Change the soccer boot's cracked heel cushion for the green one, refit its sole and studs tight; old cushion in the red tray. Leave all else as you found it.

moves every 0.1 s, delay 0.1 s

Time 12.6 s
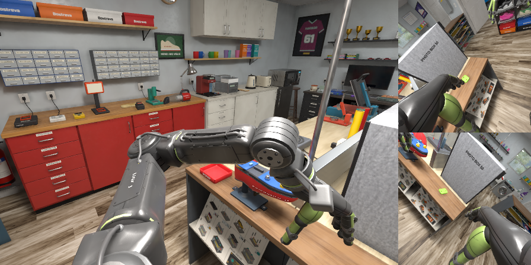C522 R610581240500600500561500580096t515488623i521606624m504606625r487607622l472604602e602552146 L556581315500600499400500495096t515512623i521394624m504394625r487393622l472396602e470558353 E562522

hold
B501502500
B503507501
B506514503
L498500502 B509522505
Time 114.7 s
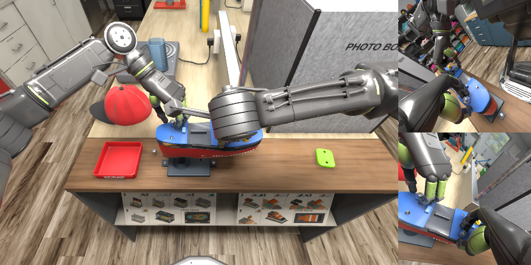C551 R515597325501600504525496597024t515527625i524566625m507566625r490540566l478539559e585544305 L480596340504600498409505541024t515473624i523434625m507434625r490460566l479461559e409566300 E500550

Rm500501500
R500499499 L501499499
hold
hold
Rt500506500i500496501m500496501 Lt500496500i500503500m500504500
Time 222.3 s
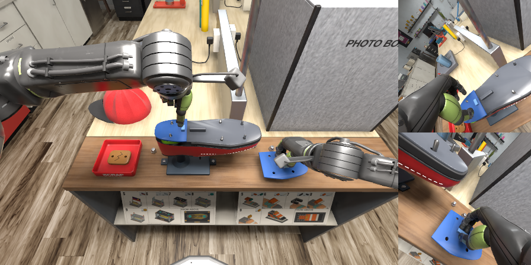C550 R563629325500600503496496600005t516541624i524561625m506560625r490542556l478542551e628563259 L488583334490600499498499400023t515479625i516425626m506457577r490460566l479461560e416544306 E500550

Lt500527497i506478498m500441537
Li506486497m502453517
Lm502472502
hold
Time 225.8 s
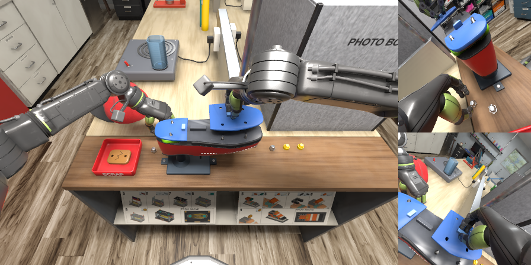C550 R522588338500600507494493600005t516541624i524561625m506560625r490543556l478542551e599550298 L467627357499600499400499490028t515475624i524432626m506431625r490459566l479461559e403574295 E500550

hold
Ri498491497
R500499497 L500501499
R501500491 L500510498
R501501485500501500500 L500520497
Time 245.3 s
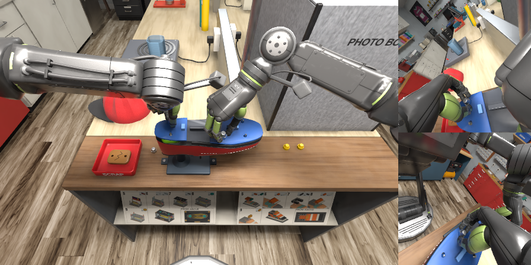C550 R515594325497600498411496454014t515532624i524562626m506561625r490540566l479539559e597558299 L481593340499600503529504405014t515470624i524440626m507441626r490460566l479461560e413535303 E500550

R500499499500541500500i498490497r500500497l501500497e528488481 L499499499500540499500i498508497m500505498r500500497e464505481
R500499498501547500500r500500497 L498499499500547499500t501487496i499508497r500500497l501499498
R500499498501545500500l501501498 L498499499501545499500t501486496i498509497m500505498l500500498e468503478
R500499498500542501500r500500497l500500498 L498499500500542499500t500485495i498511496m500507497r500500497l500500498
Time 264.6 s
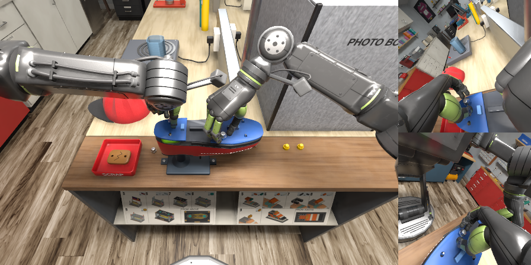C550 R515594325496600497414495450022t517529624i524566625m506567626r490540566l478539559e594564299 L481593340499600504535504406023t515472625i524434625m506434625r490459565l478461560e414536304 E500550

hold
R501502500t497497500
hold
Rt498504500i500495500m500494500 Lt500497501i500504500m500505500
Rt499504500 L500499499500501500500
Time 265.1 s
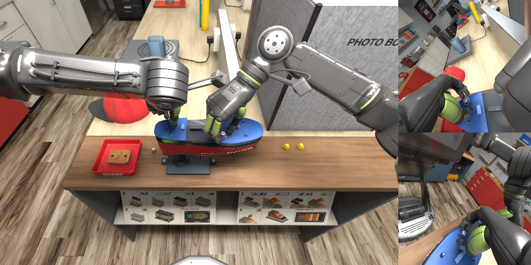C550 R515594325497600498414496449024t515528624i524566625m506567626r490540566l478539559e594564300 L481593340498600504535504406024t515473624i524434625m506434625r490459565l478461560e415537304 E500550

R501502500500501500500t500505500i500494500m500494500 Lt500496500i500504500m500505500
R500502500500502500500t500506500i500494500m500499500 L500500499500502500500t500495500i500505500m500505500
R500503499501503499500i500499500m500499499 Lt500495500m500505500
R501503499501503499500t500505500 L500499499500502500500t500495500i500505500m500500499
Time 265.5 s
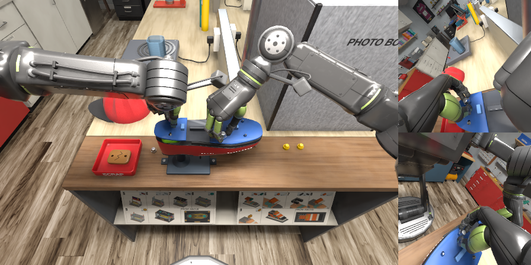C550 R515594326496600497413495451014t515532625i524561626m506562626r490540566l478539559e594564300 L481593340499600504533504406015t515470625i524439626m506439626r490459565l478461560e414537304 E500550

R501503499500504500500t501506498i499495498m500495498 L500500499500504500500t500496498i499502499m500503498l501500499
R500503499500507500500t501512496i498490497m500491497r500500497l501501498 L500500499500507500500t501490496i499505498m500506497r500500498l501500498
R500503498500513499500t502517494i498488496m499489496 L499500499500513500500t502484494i498508497m499510496r500500497l501500497
R501502498500530499500r500500497l501501497 L499499499500529499500t501483495e472501486
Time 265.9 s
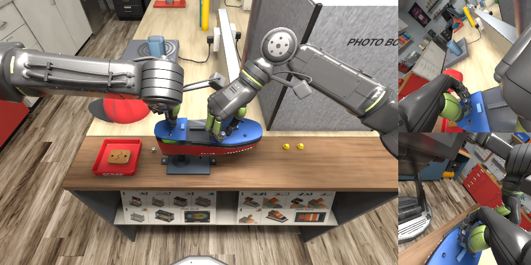C550 R515594326496600498410495456012t515534625i524560626m506561625r490540565l478539559e596564299 L481593340499600503528504404013t515468624i524440625m506440625r490459565l479461559e413537303 E500550

R501502499501546499500m499492497r500500497 L499499499500545499500r500500497l501500497
R501502498501549500500t504516494l500500498 L499499499500548499500i499509497m500507497r500500497
R501502498501546501500r500500497l500500498 L499499499500545499500l501500498e471502479
R500502499500544501500 L499499499500543499500t498486495r500500497l500500498
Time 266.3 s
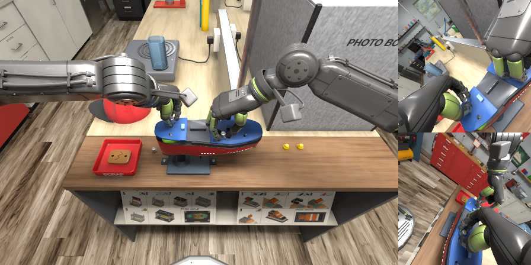C550 R515594326497600500402497518010t513535624i525559625m505560625r490540561l479540555e606562292 L481593340501600503465503407010t517466624i524440626m505442625r490459561l479461555e399539296 E500550

R500501499500541500500t505516495i497490497r500501497l500501498 L499499500500540499500
R500501498500538500500e496503503 L499499500500537499500r500499497l500500498
R500501498501537500500 L499499500500536499500
R500501499501538500500t505516495r500501498l500501498 L500499500500537499500e504522506
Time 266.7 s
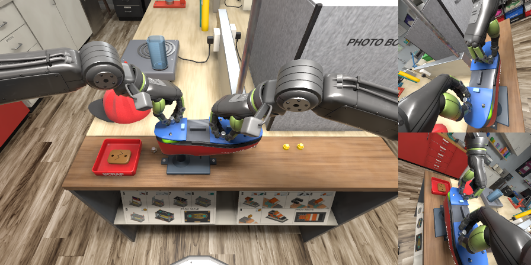C550 R515594325497600502428497569010t514534624i524559626m505559625r490541558l478541553e608561290 L480593340503600502419503442010t517466624i525440626m505441625r491459558l479461553e392540291 E500550

R500501499501540500500 L500499500500539499500r499499499l500499499e509536511
R500501499501542500500 L500499500500541499500e519541516
R499502499500547500500r499501499 L500499500500547500500
R499502499500553500500e448495529 L501499500500552500500t497486495r500499499l500499499
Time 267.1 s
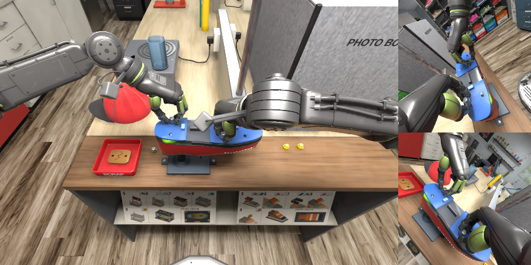C550 R515595325499600503479497598010t515534624i524560626m505559625r490542556l478542551e599562298 L480594341504600500400504497010t517466624i525440626m505441625r490458557l479460552e396554295 E500550

R500501499501540499500e460491521 L501499499500539499500
R500501499502518499500 L500498499501518499500
hold
R501501498501501500500m501495498
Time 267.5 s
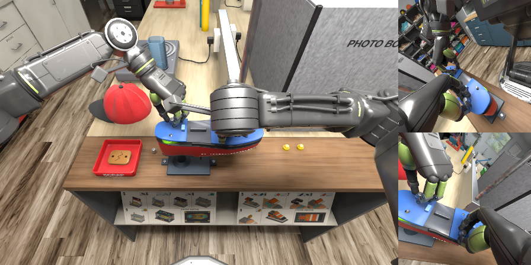C550 R515595325501600503524497597010t515533624i524559625m505558625r489542556l478542551e584560305 L481594340504600498409504542010t516466624i525440625m505441625r490457556l478459551e407557301 E500550

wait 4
L501498500i497510496l500499500
hold
hold
R500501499t502511497i498493498m500496499e502496500 L501498500500499500500t499491497i499506498m500505498
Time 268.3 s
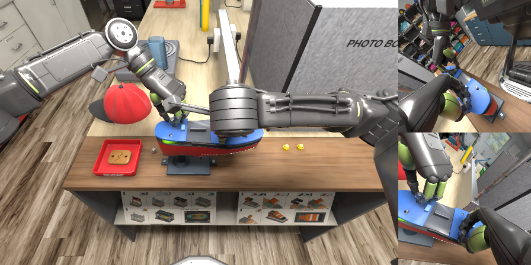C550 R515595325501600503525496597010t515534624i524559626m506559625r489542556l478542551e584560306 L481594340504600498409504541010t515466624i524440625m505441625r490457556l478458551e407557301 E500550

R500501499500498500500t500503500i500498500m500499500e504491500 L501498500500498500500t500498500i500502500m500501500
R500500499500493500500t500498500i500501500m500501500e508492498 L501497500500493500500t500501500i500499500m500498500
R501499498500485501500t500497500i500504500m500504500 L500496499500485500500t500503500i500497500m500496500
R501498499500468501500t500494499i500508499m500507499r500500501l500500501 L500495499500468501500t500504500i500495500m500495500
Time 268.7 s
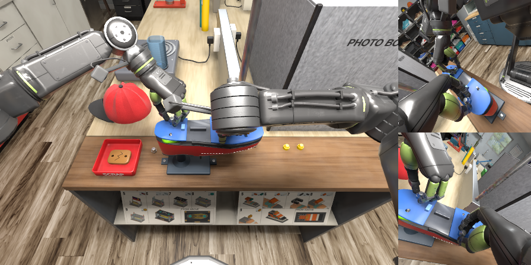C550 R515594325501600503520497598013t515532625i525560626m506559626r489542556l478542551e585557306 L481593340504600498407504537013t515468624i525439626m505440626r490457556l478458551e406556301 E500550

R501497499501453501500t500494499i499507499m500507499r500500503l501498503 L500496499500453501500e466482478
R502496498501452501500t500497500m500505500r500499503l501497504 L500497497501452500500t500501500i500497500m500497500r500501501l500501501e470467478
R502496498501458501500i499501500m500501500r500498507l500499504 L500498496500458500500t500501500r500501502l501502503e480465483
R501497500501461501500i500499500l500500503 L500499497500462500500t500501500r500502506l501502505e491473490
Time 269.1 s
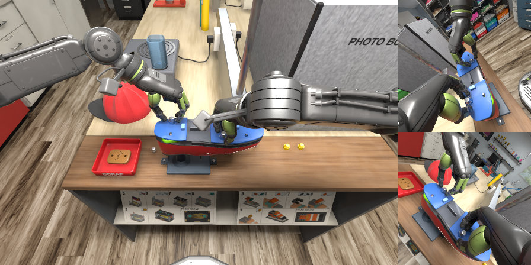C550 R515594325499600502463498593026t515526624i524567625m506567625r490542559l478540554e601556296 L480592340503600501402503480021t515471624i525434626m505435626r490458556l478458551e395549293 E500550

R501500501501462501500t500501500m500499500r500500504l500500503 L500501499500463500500i499500500m501499500r500501504l501501503
R501500501501463501500r500500502 L501500499500464500500e502482499
R500500500500464501500r500500502 L501500499499464500500r500502503l500500502
R500500500500463500500l501500501 L501500499500462500500
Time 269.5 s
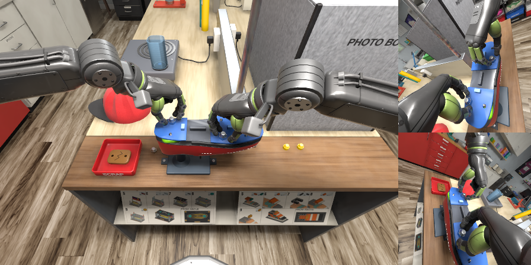C550 R515594325498600502423497564025t515527624i524567625m506566625r490541564l478540557e609557290 L480592340502600503423503436023t515472624i524434626m506434625r490459561l478460555e392539290 E500550

R500500500501459500500l501500501 L501500499500458500500r500501503e521491515
R500500500501456500500e483520512 L501500499500456500500l500500502
R500502500500452500500 L501500499500452501500r500499501
R499502499500447500500 L501501500500447501500r500499501e549493526
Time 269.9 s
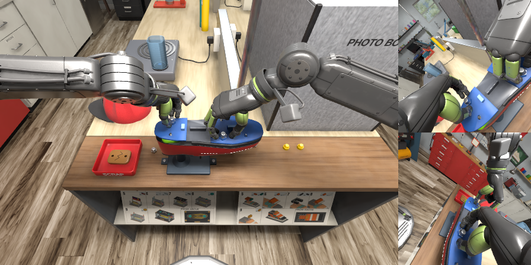C550 R515594326497600500400497503024t515527624i524567625m506566625r490540566l479540559e606561292 L481592340501600503479503402023t515472624i524434626m506434625r490461564l478461558e401535296 E500550

R499502499500459500500 L501500500500459501500r500499501l501500501
R500502500500480500500 L500500499500480501500
R500502499 Lr500500501
Rt496497501l500499501
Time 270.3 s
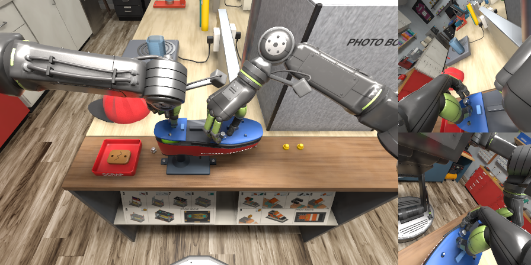C550 R515594325496600497414495450022t517530624i524567625m506566625r490540566l479540559e594564299 L481593340499600504534504406023t515472624i524434626m506434625r490460565l479461559e415533303 E500550

Rt496496501
hold
hold
Rt496497500
Rt496496500
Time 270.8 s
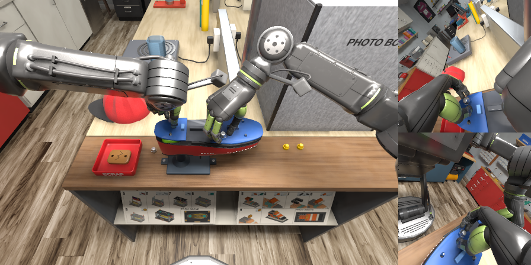C550 R515594326496600497414496449023t516528624i524567625m506566625r490540566l478539560e594564300 L481593340499600503535504406023t515472624i524434626m506434625r490460566l479461559e415533304 E500550

L500500500
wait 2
Rt498499501i500499500m500498500 L499500499t500499501i500504500m500503500
R500502500501501499500t500503500i500496500m500496500 L499500499500501500500t500496501i500506500m500505500
R500502500501502499500t501504500m500496500 L499500498t500496500i500506500m500505500
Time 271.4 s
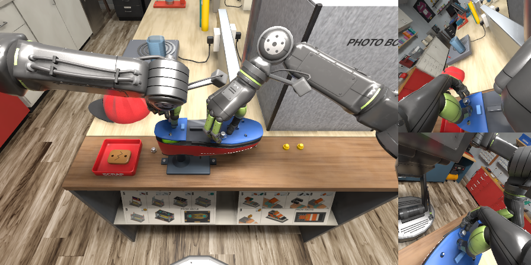C550 R515594326496600497414496449024t514527624i524566625m506566625r490540566l478539560e594564300 L481593340499600503535504406022t515472624i524435626m506434625r490460566l479461559e415533304 E500550

R500503499500502500500t501505500i500496500m500496500 L498500499500502500500t500494500i500507500m500505500
R500502499500503500500i500496500m500496500 L498501499500503500500t500493500i500502500m500506500
R500502499500504499500t500504500i500501500m500495500 L499500498500504500500t500499499i500501499
R500503499501508499500t500505500m500501500 L499501498500507500500t500495498i499505498m500502498
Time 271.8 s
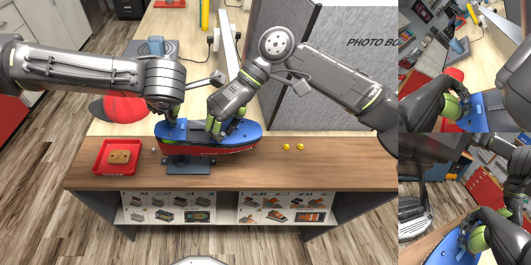C550 R515594326496600498413495452017t515531624i524563625m506562625r490540566l478539560e595564299 L481593340499600503532503405013t515469625i524440626m506440626r490460566l479461559e414533303 E500550

R500503499501514499500t500505500 L499501499501513500500t500489496i498510497m499505496r500499498l500500498
R501503498500529500500t500505500 L499500498500529500500t501482495i498512497m499507496r500500497e474503487
R501503497500545500500t501504499i499498500m500497499 L498500498500544500500t500482494m500508497r500500497l501500497
R500503496500549500500t503509497i499495499m500494498r500500498l501501498 L497500499500548499500i498511496r500500497e460508476
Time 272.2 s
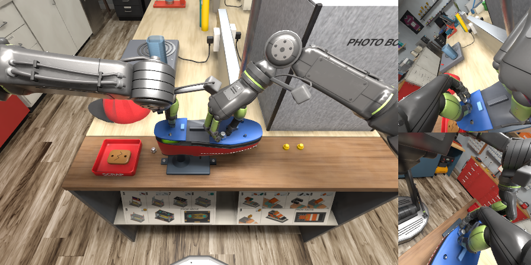C550 R515594326496600499404496474014t513534625i524565625m506562625r490540566l478539560e600563296 L481593340500600503509503400011t516467624i524441626m506441625r490460564l479460558e408534300 E500550

R499502496500545500500t505513495i499491498m500491497r500500497 L497500499500545499500r500500497l501500498e468503478
R499502496500542500500t506515495i499491497l501501497e510499491 L498500499500542499500r500500497l500500498
R499501496500539501500i499491497r500500497e503505496 L498500499500539499500
R498501496501537501500t507514495i498491497r500500497l501500498 L498500499500537499500r500500497l500500498
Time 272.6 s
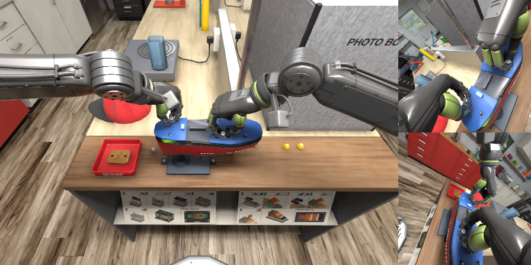C550 R515594326497600501408497540009t511537623i524563625m506558624r490540564l479540557e608561290 L480593340501600503445503417010t516466624i525441626m506441625r491460561l479460555e394535292 E500550

R498501497501536500500l500500498 L498500499501535499500
R497501497500537500500t508514495r500500497l500500498 L498500500501536499500m499509496r500499498l500499498e499527504
R497501497500539500500 L499499500500539499500e507540511
R497501498501541500500t509514495r500501497l500501498 L499499500500541499500e515545514
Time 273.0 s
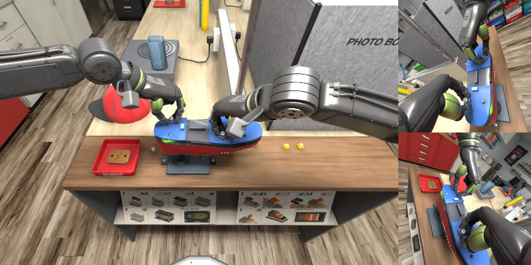C550 R515594326498600502442497582008t511537623i524563625m506558624r490540561l479540555e605562293 L480593340503600502410503457010t516466624i525441626m506440625r491460558l479460553e392542291 E500550

R497501498501545500500 L499499500500545499500r499499499l500499499e526540519
R496501499501552500500e449501529 L499500500500551500500
R496501499501543500500i498491497r500501498l500501498e456494523 L499499500500543499500
R497500500502522500500e478491512 L499499499500522499500r500499499
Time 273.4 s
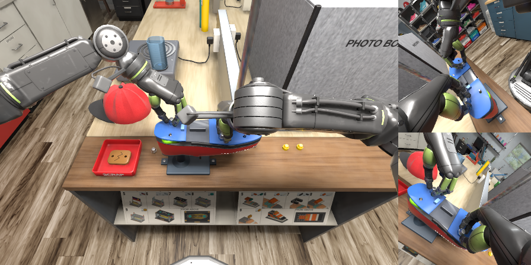C550 R515595325500600502506498600008t511537623i524562625m506557624r490541558l478541553e589563303 L480594340503600499403503523010t516466624i524442626m506441625r490459557l478459552e402558299 E500550

hold
Rt512515496r500501499
R498500500
Rt506508498i499496499m500498499 Lt500492498i499505498m500504498
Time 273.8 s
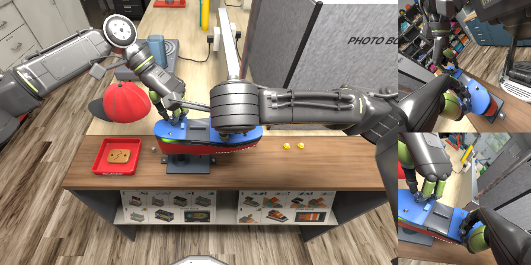C550 R515594325501600503525497597008t509537623i524562625m506557624r490542556l478542551e583559306 L480592340504600498409504542010t516466624i524442626m506441625r490458556l478459551e407557302 E500550

Rt500500499i500500501m500500501r500499500e501496500 L499499499500499500500t500499500i500500501m500500501
R498500500501496501500t500498500i500502500m500502500 L499499499500495500500t500502500i500498500m500498500
R498499500501490501500t500496500i500504500m500504500 L499498499500490500500t500504500i500496500m500496500
R499498499501477501500t501497500i500505500m500505500 L499497499500477501500t500506500i500492499m500494499r500501502l500501502
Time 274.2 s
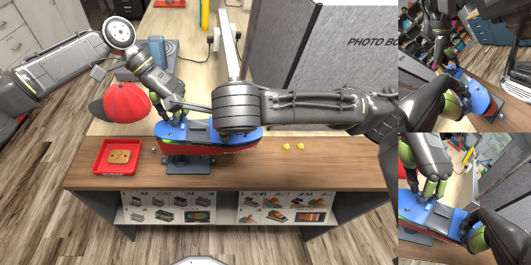C550 R515594325501600503522497597011t509535623i524562625m506558625r490542556l478542551e584558305 L480593340504600498408504539013t515468624i525440627m505439626r490458556l478459551e406557301 E500550

R500497499501459501500i500502500m500503500e542494479 L499496499501459501500i499492499m500494499r500503503l500501504e471490480
R501496498501451500500i500498500m500502500 L500496498501451500500t500502500m501497500r500501506l500501503e466472478
R502496498501454501500t500499500 L501497497500455499500i499499500l501501505e475466481
R502497499501459501500t501499500i500499500m500502500r500500501l500500501 L500498498500459500500i500502500r500501503
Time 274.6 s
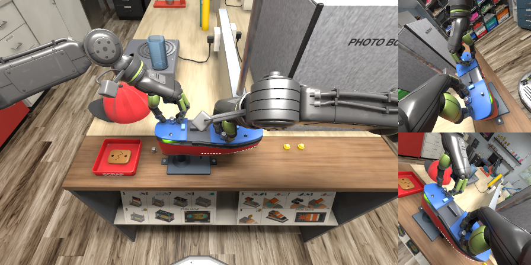C550 R515594325500600503463497593017t509532623i524565625m506563624r490541556l478542551e599557298 L480592340503600501402503479026t515473624i524432625m506433625r490460561l478460555e396552294 E500550

R501499501501461501500t501498500m500502500r500499502 L501499499500461500500m500501500r500500502l501501504
R500500501500462501500 L501500499500462500500r500500502l500500502
R501500501500462501500t503498501i500501500r500500504l500500501 L500500499500463500500r500500502
R501500500501462500500t504498501m500501500r500500503l501498504 L500500499500462500500r500500502e512490508
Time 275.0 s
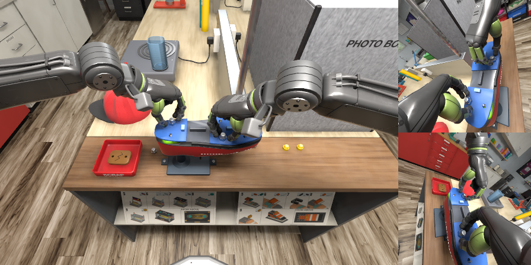C550 R515595325497600501418497558020t510530623i524565625m506565625r490541558l478542552e609557290 L480593340502600502429503430024t515473624i524434625m506434625r490460564l479461559e392544290 E500550

R500500499501459500500i500501500m500501501l501499503 L501500499500459500500
R500500499500457500500t502499501i500501500r500501504l501498505e486514511 L501500499500456501500
R500501500500453500500r500500504l501499504e475523517 L502500499500453501500
R499502500500448500500 L502501500500448501500
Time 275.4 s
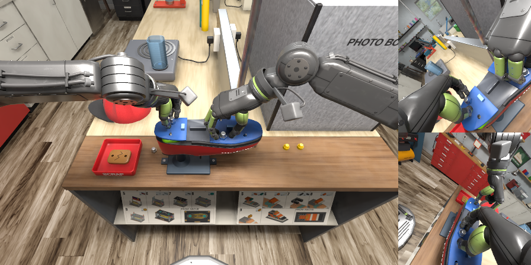C550 R515594326497600500400497500023t514528624i524566625m506566625r490541563l479539557e606560292 L480593340501600503483503402024t515473624i524434625m506434625r490460566l479461559e399539296 E500550

R499502500500454500500t500499500r500500502l500500502 L501500500500454501500
R499502500500474500500r500499501 L500500499500474501500
R500502499500491500500t498497500 L500500499500491500500
R500502498 L500500498500498500500
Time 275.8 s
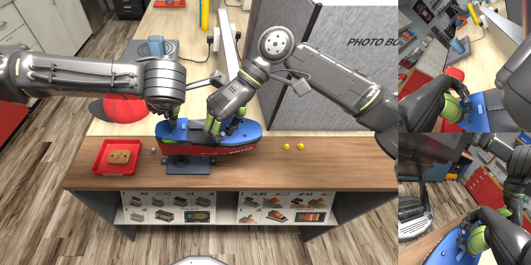C550 R515594326496600497413495450022t517529624i524566625m506566625r490540565l479539559e594564299 L480593340499600504534504406024t515473624i524434625m506434625r490460566l479461559e413538304 E500550

Rt497497501
R500502499501500499500t497497501
Rt496497501
Rt498503500i500496500m500495500r500500501 Lt500496500i500505500m500505500
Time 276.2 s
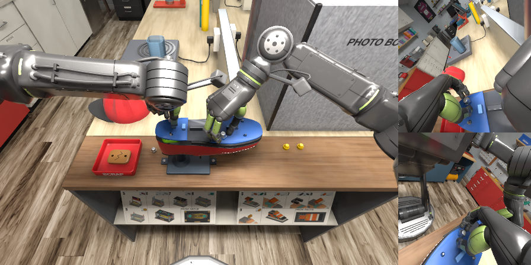C550 R515594326496600498414496449023t516528624i524566625m506566625r490540565l479539560e594564300 L481593340499600504535504406023t515472624i524434625m506434625r490460566l479461559e414538304 E500550

R501503500500501499500t499504500 L499500500500501500500
R501503500500502500500t499505500i500496500m500494500 Lt500496500i500505500m500506500
R500503499t499505500i500496500m500499500 L499500499500501500500t500496500i500505500m500506500
R500503498501502499500t499505500i500501500 L499500499500502500500t500495500i500505500m500506500
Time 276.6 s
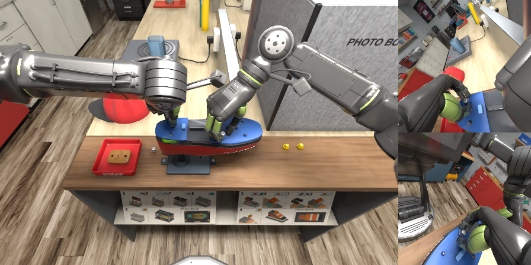C550 R515594326496600498413495450016t516531625i524563625m506562626r490540566l479539560e594564300 L481593340499600504534504406015t515469624i524439626m506439626r490460566l479461559e414539304 E500550

R500503498500503499500t499505500i500501500m500500499 L499500499500503500500t500498499i499502499m500502499
R500503498500506500500t500503499i499497500m500496499 L500501499500505500500t500491497i499504498m500504497r500499499l500500499
R500503498500509500500t501509497i499493499m500493498r500501498l500500498 L500501498500509500500t501485495i498506497m499506496r500500497l500500497
R500503498500519499500t502515494i499491497m499490496r500500497l501500497 L499500498500519500500t501483494i499508497m499507496l501500497e481499491
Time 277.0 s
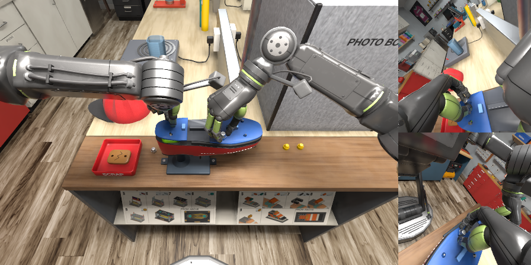C550 R515594326496600498410495456014t515533625i524562626m506562626r490540566l479539560e595564299 L480593340499600503528504404012t516468624i524440625m506441625r490460565l478461559e413539304 E500550

R501503498500536499500t503517494i499491497m499491496 L499500499500536499500m500508497r500500497
R501502498501548499500r500500497l501501497 L498500500500548499500t500485495i498509497r500500497l501499498
R500502498501549500500r500500497 L498500499501549499500l500500498e463503475
R500502498500547501500l500500498 L499500499501546499500r500500497l500500498
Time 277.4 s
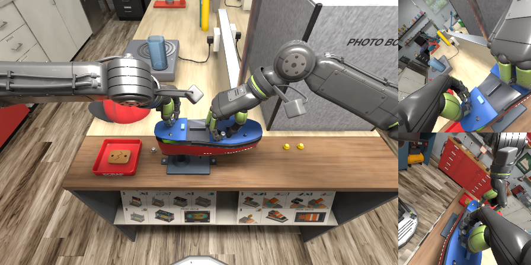C550 R515594326497600500400497499010t514535624i525561625m506560625r491540563l479539556e604564293 L480593340500600503483503402011t516467624i524440625m506441625r490460562l479460556e400540297 E500550

R500502498500544501500t504515495r499500497l500500498e507501493 L499500500500543499500m499508496l500500498
R500502498500541500500 L499500500500540499500t499486495r500499497l500499498
R500501498501539500500r500501497l500501498 L499500500500538499500
R499501498501538500500 L499499500500538499500
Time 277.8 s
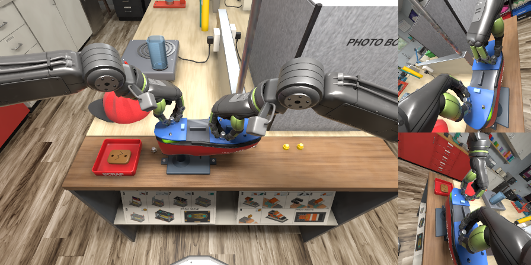C550 R515594325497600501424497565010t514535624i525561625m506559625r490540559l479540553e608563290 L480593340502600502423503437010t517466624i524440625m505441625r490460558l479460553e392541291 E500550

R499501499501540500500 L499499500500539499500r499499499l500499498e506530508
R499501499500542500500t504515495i497491497r500501498l500501498 L499499501501541499500e513541512
R499502499500545500500 L499499501500544499500e523537517
R499502499501551499500 L499499500500550500500t498486496r500499499
